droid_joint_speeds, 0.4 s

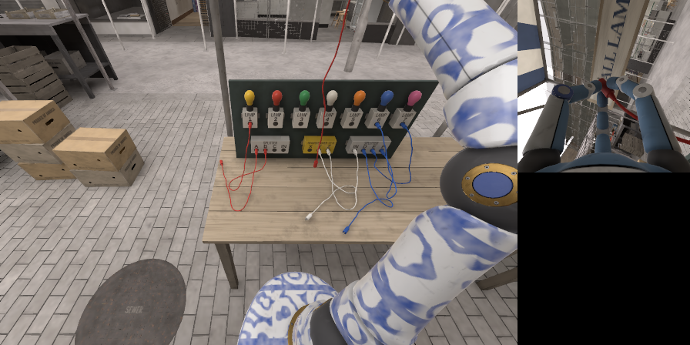R joints 62 24 85 62 75 -15 93, 675 -80 857, 94 -7 33, 34 32 -89, 11, tips 0 -12 145, 15 5 147, -13 5 146. Torso joints 568. Base. Head 0 46. Camera 21 152 774, 70 0 -72, 0 -100 0

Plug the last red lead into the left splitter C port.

[0.00, 0.00, 0.00, 0.02, -0.06, -0.02, 0.05, 1.00, 0.000, 0.000, 0.000, 0.000, 0.000, 0.000, 0.000, 0.000, 0.000, 0.002, 0.000, 0.000, 0.000, 0.00, 0.00]
